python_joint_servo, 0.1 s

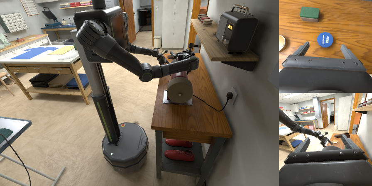R joints 43 -15 56 82 -91 97, 518 176 1190, -34 94 0, 94 34 0, 110. L joints -14 38 94 -142 36 -1, 449 466 926, 69 0 -72, 0 -100 0, 110. Torso joints 915. Camera 459 -817 1553, -22 78 -59, 97 20 -9
right.servo_j([0.742, -0.270, 0.984, 1.431, -1.595, 1.701])
right.gripper.move(0.110)
left.servo_j([-0.239, 0.658, 1.648, -2.478, 0.635, -0.014])
left.gripper.move(0.110)
torso.move(0.915)

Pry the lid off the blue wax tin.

right.servo_j([0.743, -0.270, 0.982, 1.432, -1.594, 1.700])
left.servo_j([-0.227, 0.649, 1.631, -2.475, 0.633, -0.027])
